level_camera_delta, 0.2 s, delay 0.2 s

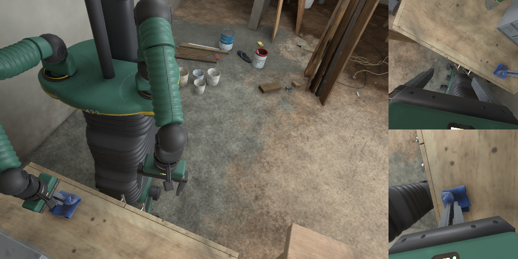R -409 900 400, 8 97 25, -28 26 -92, 7. L -53 745 382, -14 99 2, -99 -14 9, 110. Base. Camera 1807, 6 77 64, 100 -7 0

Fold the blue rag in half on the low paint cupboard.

R498518490504500499498 L500500500 B500500500
